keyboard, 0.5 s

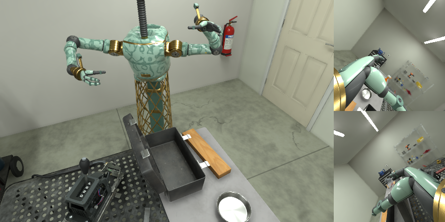R -327 471 858, 100 3 -3, -3 -6 -100, 81, tips 13 -10 103, 18 89 104, 3 90 105. L 142 289 898, -53 -1 -85, -85 -1 53, 81, tips 12 31 89, 18 -110 90, 3 -110 91. Camera 905, -2 63 78, 100 4 0

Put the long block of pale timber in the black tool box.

R> f35 L> f35
